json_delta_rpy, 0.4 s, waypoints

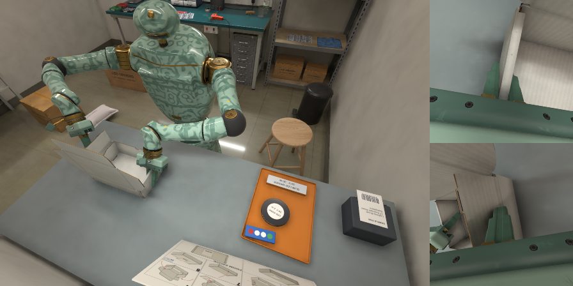R 580 -146 906, 40 43 -81, -1 -88 -47, 0. L 588 117 822, 48 0 -88, -1 -100 -1, 9. Base. Camera 886 515 1534, -61 -24 -75, -34 94 -3

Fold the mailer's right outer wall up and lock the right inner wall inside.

{"right": {"position": {"x": 4.7, "y": 18.8, "z": -9.5}, "rotation": {"roll": -7.7, "pitch": -4.9, "yaw": -1.7}, "grip": 0.66}, "left": {"position": {"x": 2.1, "y": 1.4, "z": -7.6}, "rotation": {"roll": 0.4, "pitch": -1.0, "yaw": 0.2}, "grip": 0.04}, "base": {"forward": 0.0, "left": 0.1, "turn_left": 0.0}}
